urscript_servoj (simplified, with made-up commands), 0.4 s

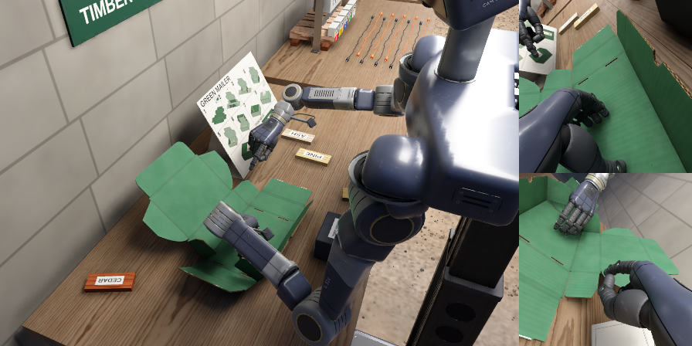R joints 64 56 -85 63 115 -68 -98, 514 -255 933, 21 29 -93, 18 93 33, 0, tips 33 78 94, 29 110 122, 6 40 64, -10 38 59, -22 38 54. L joints 23 17 -43 85 45 -81 -66, 417 34 867, 1 0 -100, -9 100 0, 63, tips 16 -7 125, 21 -87 125, 4 -85 125, -12 -86 122, -28 -88 109. Torso joints 685. Base. Camera 50 733 1767, 33 -70 -63, -91 -42 -1
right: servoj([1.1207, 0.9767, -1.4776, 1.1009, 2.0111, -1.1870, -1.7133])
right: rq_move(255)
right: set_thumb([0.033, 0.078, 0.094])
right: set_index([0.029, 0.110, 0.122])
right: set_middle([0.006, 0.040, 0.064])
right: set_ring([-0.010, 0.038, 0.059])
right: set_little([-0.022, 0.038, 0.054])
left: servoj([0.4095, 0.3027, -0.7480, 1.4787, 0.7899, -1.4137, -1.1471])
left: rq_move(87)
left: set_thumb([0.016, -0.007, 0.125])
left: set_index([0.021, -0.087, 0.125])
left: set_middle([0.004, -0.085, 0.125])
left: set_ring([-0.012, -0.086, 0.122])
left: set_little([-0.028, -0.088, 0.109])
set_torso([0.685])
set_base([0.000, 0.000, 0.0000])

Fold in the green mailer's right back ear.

right: servoj([0.9511, 0.8998, -1.3914, 0.7305, 2.0782, -1.1959, -2.0203])
right: set_middle([0.006, 0.041, 0.064])
right: set_ring([-0.010, 0.038, 0.058])
left: servoj([0.4109, 0.2955, -0.7481, 1.4391, 0.7909, -1.3902, -1.1770])
left: rq_move(127)
left: set_thumb([0.016, -0.013, 0.125])
left: set_index([0.021, -0.082, 0.126])
left: set_middle([0.004, -0.084, 0.125])
left: set_little([-0.028, -0.088, 0.110])
set_base([0.000, 0.000, -0.0003])
